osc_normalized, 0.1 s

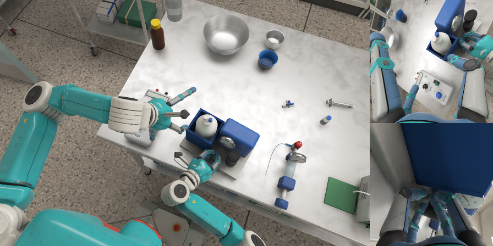R 456 -109 49, 85 -34 -40, 0 -76 65, 9, tips 0 -18 121, 5 0 121, 0 4 120, -18 0 123. L 464 43 253, 50 -27 -82, -46 -89 0, 84, tips 0 49 123, 96 0 109, 0 -49 123, -96 0 109. Camera 201 -106 929, 35 15 -93, 38 -92 -1

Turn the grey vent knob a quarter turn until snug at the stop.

[-0.001, 0.001, -0.003, 0.001, -0.003, 0.041, 1.00, 0.000, 0.000, 0.000, 0.000, 0.000, 0.000, 0.000, 0.000, 0.000, 0.000, 0.000, 0.000, 0.000, 0.000, 0.000, 0.000, 0.000, 0.000, -0.35, 0.000, 0.000, 0.000, 0.000, 0.000, 0.000, 0.000, 0.000, 0.000, 0.000, 0.000, 0.000]
